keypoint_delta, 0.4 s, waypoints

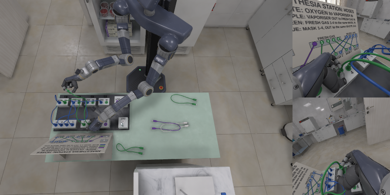R -470 942 387, -27 55 -79, -95 0 32, 3, tips 19 33 107, 19 56 109, 6 45 62, -10 43 56, -22 42 51. L -384 1151 220, -65 73 21, 32 1 95, 3, tips 19 -33 107, 18 -58 107, 7 -45 63, -10 -43 56, -22 -42 51. Base. Camera 1963, 4 93 36, 100 -4 0

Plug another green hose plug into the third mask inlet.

R500500500496500501504500498t501516493i504481486m500500500r500500500l500500500 L500500501500501497503501505t500501500i500499500m500500500r500500500l500500500 B500500500
